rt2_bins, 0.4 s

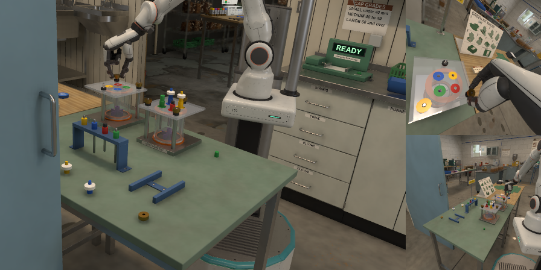R 174 -569 176, -1 -1 -100, 43 -90 0, 9, tips 16 45 177, 26 87 179, 9 63 98, -14 59 88, -31 57 80. Base. Camera 1745 92 611, -92 -16 -37, -21 97 11

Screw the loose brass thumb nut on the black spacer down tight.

0 128 128 128 128 128 128 227 128 118 129 126 139 130 128 128 128 128 128 128 128 128 128 128 128 128
